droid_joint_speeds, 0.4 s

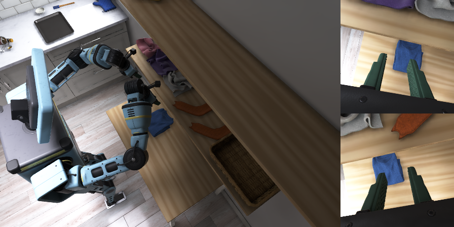R joints 106 22 -68 85 71 -101 57, 555 -106 1265, 46 1 -89, 1 -100 -1, 34. L joints 106 21 -69 85 70 -102 58, 556 107 1263, 47 1 -88, 1 -100 -1, 34. Torso joints 517. Base. Camera 287 -697 2236, 26 43 -87, 85 -53 -1

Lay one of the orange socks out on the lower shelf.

[0.00, 0.00, 0.00, 0.00, 0.00, 0.00, 0.00, 0.69, 0.00, 0.00, 0.00, 0.00, 0.00, 0.00, 0.00, 0.69, 0.000, 0.000, -0.076, 0.000]
